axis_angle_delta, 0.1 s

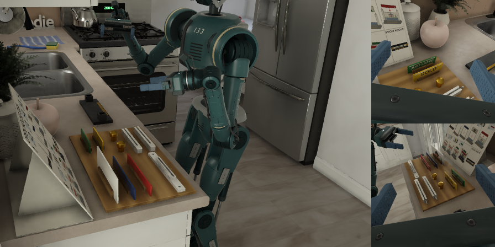R 369 -184 332, 34 92 -18, 94 -33 6, 110. L 396 250 261, 79 -57 -21, -60 -79 -10, 110. Base. Camera 881 1464 696, -42 -81 -40, -90 44 6

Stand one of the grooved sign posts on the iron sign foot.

right position: 0.4 1.0 -0.7; rotation: -0.80 0.11 0.59 1.3; gripper: 7.0
left position: 0.9 0.8 -0.6; rotation: 0.66 0.43 -0.62 2.8; gripper: 7.0
